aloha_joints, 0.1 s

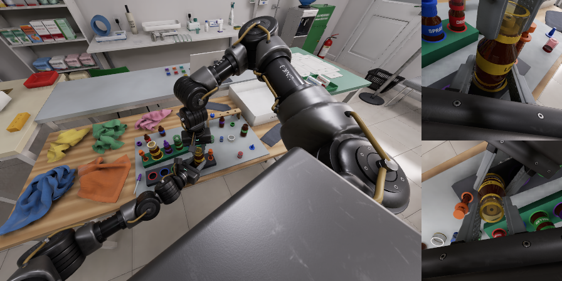R joints 103 30 -117 123 -67 0 -154, 433 -209 121, -1 0 -100, 44 90 0, 33. L joints 46 8 -97 96 10 -27 -131, 430 -205 52, 37 -87 -31, -92 -40 1, 46. Torso joints 696. Base. Head -36 51. Camera 111 -45 636, 51 -37 -78, -59 -81 0
[0.805, 0.140, -1.699, 1.673, 0.170, -0.470, -2.284, 0.42, 1.806, 0.517, -2.038, 2.142, -1.166, -0.002, -2.680, 0.30, 0.696, 0.000, 0.000, 0.000, -0.627, 0.890]

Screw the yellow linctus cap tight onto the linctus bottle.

[0.806, 0.139, -1.702, 1.673, 0.172, -0.468, -2.291, 0.31, 1.800, 0.524, -2.043, 2.139, -1.164, -0.018, -2.688, 0.20, 0.696, 0.000, 0.000, 0.000, -0.626, 0.890]
